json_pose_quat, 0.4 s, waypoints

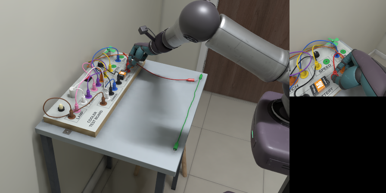R 649 -208 876, 45 34 -83, 57 -82 -2, 0, tips 15 35 124, 16 56 125, 7 45 63, -11 43 56, -22 42 51. Base. Camera 288 787 1534, 22 -76 -61, -94 -32 7
{"arm": {"position": [0.649, -0.208, 0.876], "rotation": [0.100, -0.913, -0.284, -0.277], "gripper": 0.000, "thumb": [0.015, 0.035, 0.124], "index": [0.016, 0.056, 0.125], "middle": [0.007, 0.045, 0.063], "ring": [-0.011, 0.043, 0.056], "little": [-0.022, 0.042, 0.051]}, "base": [0.000, 0.000, 0.000]}

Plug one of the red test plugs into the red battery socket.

{"arm": {"position": [0.649, -0.206, 0.870], "rotation": [0.100, -0.913, -0.284, -0.276], "gripper": 0.001, "thumb": [0.016, 0.052, 0.118], "index": [0.019, 0.039, 0.118], "middle": [0.007, 0.045, 0.064]}, "base": [-0.001, 0.000, 0.000]}
